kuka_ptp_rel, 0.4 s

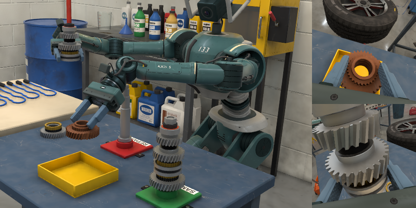R joints 86 27 -64 58 -44 64 -60, 623 -37 1053, 11 96 -26, 99 -12 0, 72. L joints 102 46 -100 75 50 -61 -114, 705 384 963, 74 33 -58, 42 -91 1, 56. Torso joints 258. Base. Camera 1039 1483 1362, -43 -85 -29, -90 44 4

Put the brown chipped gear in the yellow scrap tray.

R: PTP_REL {A1 -0.02, A2 0.09, A3 0.01, A4 0.15, A5 0.00, A6 -0.05, A7 0.03}
R: GRIP(61.6)
L: PTP_REL {A1 -7.27, A2 -3.11, A3 -0.42, A4 -11.07, A5 -1.71, A6 10.19, A7 -1.66}
L: GRIP(46.5)
